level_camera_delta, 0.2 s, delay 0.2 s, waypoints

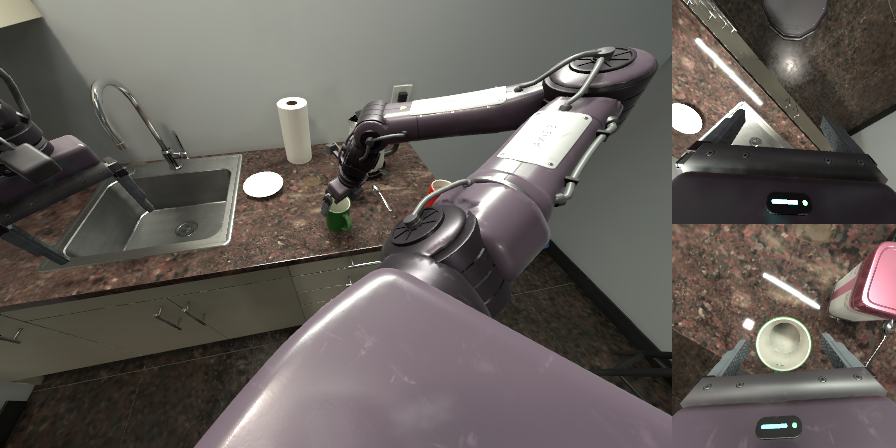R 7 479 486, -24 94 24, 70 0 71, 105. L -353 266 215, 0 100 0, -56 0 -83, 110. Camera 581, 0 77 64, 100 0 0

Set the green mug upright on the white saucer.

R496528503500500501500 L500500500500500500500
